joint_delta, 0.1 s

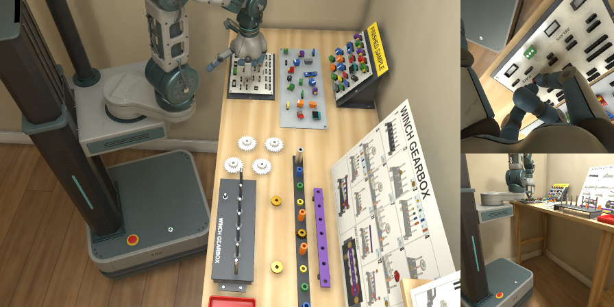R joints 37 -58 -4 131 0 53 42, 444 0 848, 0 0 -100, 94 -34 0, 81, tips 0 -123 138, 11 0 154, 0 -23 105, -11 0 153. Torso joints 477. Base. Camera 114 -912 1725, 17 57 -81, 96 -29 -1

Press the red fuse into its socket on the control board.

R499501503501500497500501t500497497i486500492m500500500r514500492 B500500500
